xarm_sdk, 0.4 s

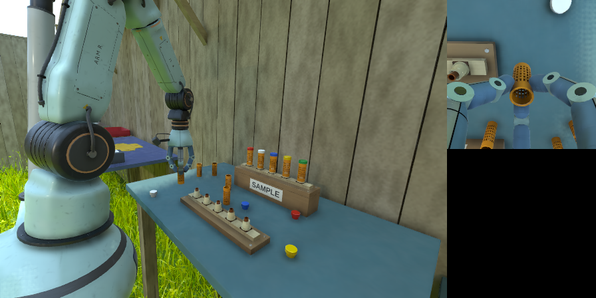R 293 123 102, 0 0 -100, 49 87 0, 18, tips 0 -17 146, 15 9 146, -14 8 146. Base. Camera -57 -517 346, 64 74 -22, 76 -65 2
arm.set_servo_cartesian([292.9, 123.2, 102.2, 180.0, -0.2, 150.4])
arm.set_gripper_position(108)
arm.move_thumb(0.0, -17.1, 145.9)
arm.move_index(15.3, 8.8, 145.8)
arm.move_middle(-14.0, 8.1, 146.1)
base.move(0.0, 0.0, 0.0)

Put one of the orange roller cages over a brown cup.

arm.set_servo_cartesian([299.1, 45.7, 123.2, 180.3, -0.1, 150.4])
arm.set_gripper_position(21)
arm.move_thumb(0.0, -1.8, 138.4)
arm.move_index(-3.6, -1.9, 134.7)
arm.move_middle(5.6, -3.3, 133.7)
base.move(0.1, 0.0, 0.0)
